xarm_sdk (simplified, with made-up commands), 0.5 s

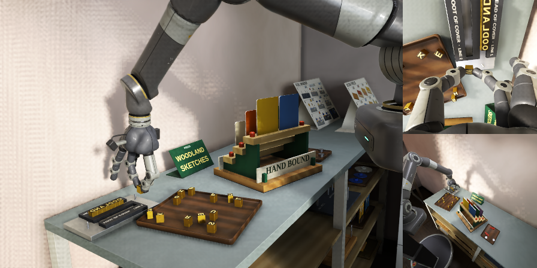R 723 -86 964, 12 -8 -99, 86 -49 15, 14, tips 0 -22 175, 30 95 176, 0 16 178, -30 96 176. Base. Camera 293 763 1297, 27 -94 -21, -96 -26 -5
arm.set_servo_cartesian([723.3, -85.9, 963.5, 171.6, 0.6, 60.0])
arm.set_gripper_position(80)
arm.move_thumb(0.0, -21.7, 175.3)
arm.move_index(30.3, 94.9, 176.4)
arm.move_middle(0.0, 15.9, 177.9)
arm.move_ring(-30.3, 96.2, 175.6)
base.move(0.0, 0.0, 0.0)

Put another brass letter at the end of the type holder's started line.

arm.set_servo_cartesian([776.9, -81.7, 950.4, 170.1, 0.1, 66.9])
arm.set_gripper_position(0)
arm.move_thumb(0.0, -12.9, 171.9)
arm.move_index(30.3, 94.5, 176.6)
arm.move_middle(0.0, 1.7, 171.9)
arm.move_ring(-30.3, 95.0, 176.5)
